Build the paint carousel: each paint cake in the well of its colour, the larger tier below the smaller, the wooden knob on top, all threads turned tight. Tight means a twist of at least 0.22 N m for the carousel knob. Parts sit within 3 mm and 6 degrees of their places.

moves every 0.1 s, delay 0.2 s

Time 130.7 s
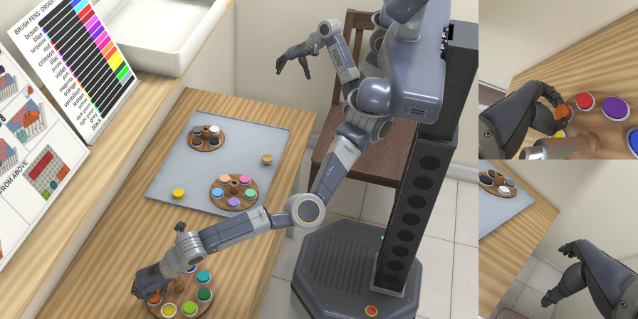C544 R562810680500600500405500532096t515488623i521606624m504606625r487607622l472604602e616809626 L449827452500600500600500506027t515475624i524433626m506433626r490457556l478458551e549769474

Lt499491498m500505498
hold
hold
L501499500t500493499i499504499m500504499
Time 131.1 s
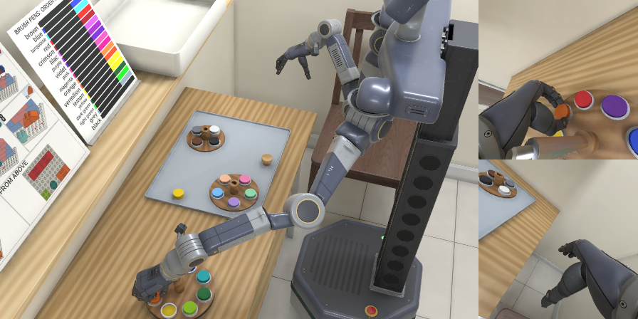C544 R562810680500600500405500532096t515488623i521606624m504606625r487607622l472604602e616809626 L449829452500600500600500506027t515476624i524433626m506433626r490457556l478458551e549769474

L501500500t500498500i500501500m500501500
Lt500501500i500499500m500499500
L502498501t501502500i500497500m500498500
L501491502t500503500i500496500m500497500
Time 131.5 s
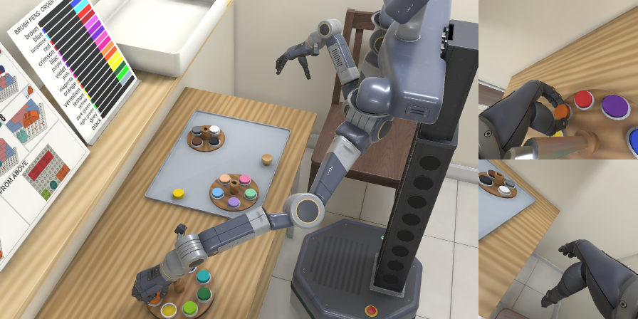C544 R562810680500600500405500532096t515488623i521606624m504606625r487607622l472604602e616809626 L449829452500600500600500506028t514476624i524433626m506433626r490457556l478458551e549769475

L500483504t500504500i500496500m500496500
L494476516t500510500i500488500m500489500r500502504l501502503e498492495
L488474530t500507500i500490500r500501503l501503504
L483483540r500502507l500501503
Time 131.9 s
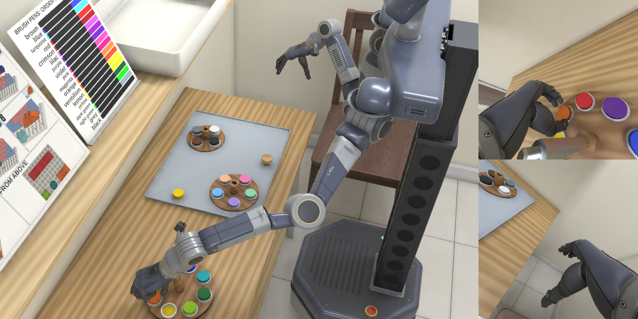C544 R562810680500600500405500532096t515488623i521606624m504606625r487607622l472604602e616809626 L449826452500600500600500506035t514480624i524429626m506429626r490457556l478458551e549769474

L483495546l500501502
L487501550r500500504l500500502
L493501551r500500502
L500501552r500500502l500500502e497505507
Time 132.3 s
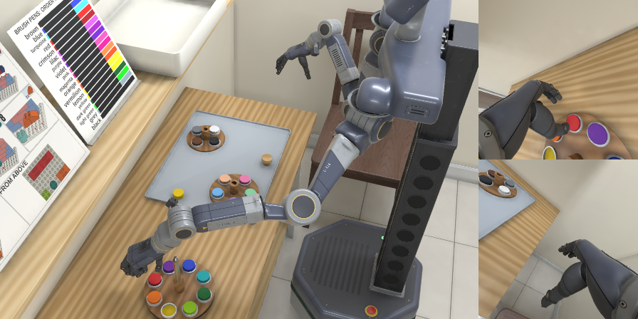C544 R562810680500600500405500532096t515488623i521606624m504606625r487607622l472604602e616809626 L442819469500600500600500506052t514486624i524420626m506420626r490460563l478460555e546767476

L505501552
L510501551l500500502
L513501551r500500501
L515501551e500509507
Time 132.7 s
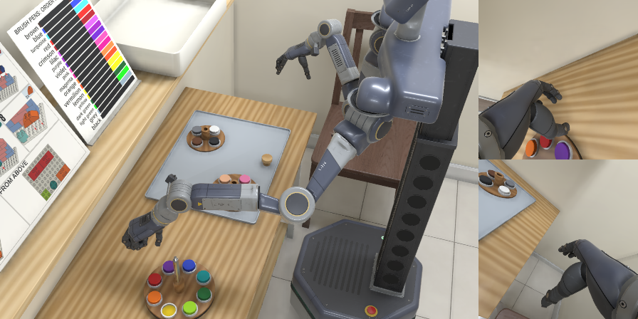C544 R562810680500600500405500532096t515488623i521606624m504606625r487607622l472604602e616809625 L442820494500600500600500506052t514487624i524419626m506420626r490460565l478460557e545771480

L516501550l501500501e498507508
L516501550e496507511
L516501550e494507513
L515501550l500501501e492506515
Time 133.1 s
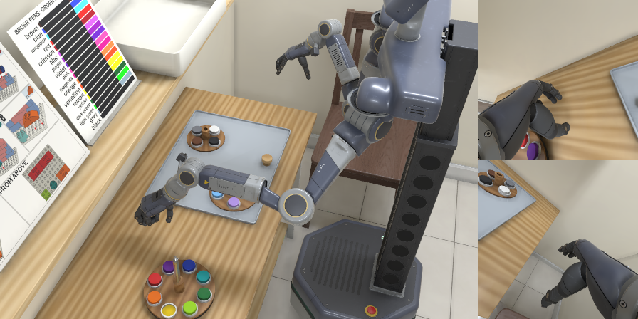C544 R562810680500600500405500532096t515488623i521606624m504606625r487607622l472604602e616809626 L447821514499600500600501506052t514487624i524419626m506420626r490460566l478460559e546774482

L515502549e491505518
L515505548e491505519
L514507544e491505519
L510509531
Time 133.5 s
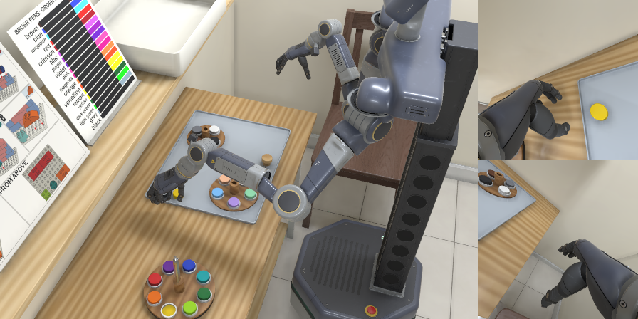C544 R562809680500600500405500532096t515488623i521606624m504606625r487607622l472604602e616809626 L454822536499600500600501506052t514487624i524419626m506420626r490460566l479461560e543777488

L506510517
L503508507
L502505501
L501502499
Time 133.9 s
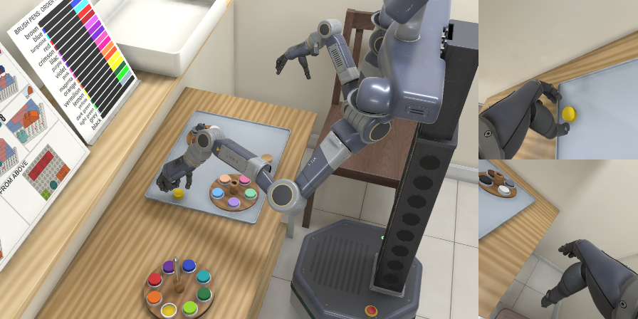C544 R562810680500600500405500532096t515488623i521606624m504606625r487607622l472604602e616809626 L459827551500600500600500506052t514487624i524419626m506420626r490460566l479461560e541780495

hold
hold
hold
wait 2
L501500499
